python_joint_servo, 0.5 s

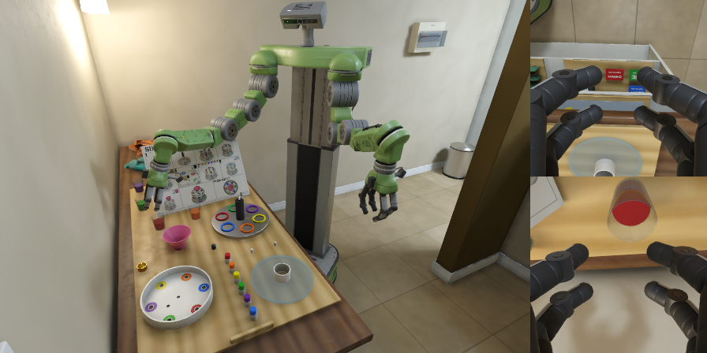R joints 2 59 4 41 133 105 92, 764 -277 126, 26 -25 -93, 63 78 -3, 45, tips 18 -31 147, 18 30 146, -18 30 146, -18 -31 146. L joints 34 14 84 15 62 -150 -97, 496 474 191, 0 -1 -100, 56 83 -1, 26, tips 19 21 146, 18 -21 146, -18 -21 146, -18 22 146. Torso joints 734. Base. Camera 1322 587 719, -75 -47 -46, -53 85 -1
right.servo_j([0.031, 1.025, 0.068, 0.710, 2.319, 1.839, 1.612])
right.gripper.move(0.045)
right.move_thumb(0.018, -0.031, 0.147)
right.move_index(0.018, 0.030, 0.146)
right.move_middle(-0.018, 0.030, 0.146)
right.move_ring(-0.018, -0.031, 0.146)
left.servo_j([0.592, 0.248, 1.473, 0.255, 1.078, -2.610, -1.685])
left.gripper.move(0.026)
left.move_thumb(0.019, 0.021, 0.146)
left.move_index(0.018, -0.021, 0.146)
left.move_middle(-0.018, -0.021, 0.146)
left.move_ring(-0.018, 0.022, 0.146)
torso.move(0.734)
base.move(0.000, 0.000, 0.000)

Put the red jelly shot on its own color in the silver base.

right.servo_j([-0.008, 0.953, 0.062, 0.771, 2.317, 1.785, 1.740])
right.move_ring(-0.018, -0.030, 0.146)
left.servo_j([0.599, 0.254, 1.465, 0.258, 1.068, -2.605, -1.683])
left.move_thumb(0.019, 0.022, 0.146)
